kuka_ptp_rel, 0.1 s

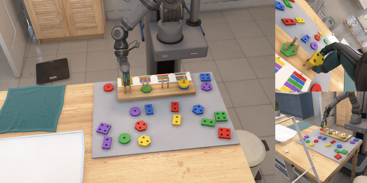R joints 1 28 -55 120 81 49 -109, 382 -258 861, 0 0 -100, 100 -2 0, 45, tips 12 11 104, 18 68 105, 4 69 105. Torso joints 492. Base. Camera 1427 -249 1813, -71 3 -70, 9 99 -5

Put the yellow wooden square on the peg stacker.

PTP_REL {A1 1.02, A2 1.58, A3 1.14, A4 0.15, A5 2.29, A6 0.17, A7 -2.02}
GRIP(30.4)
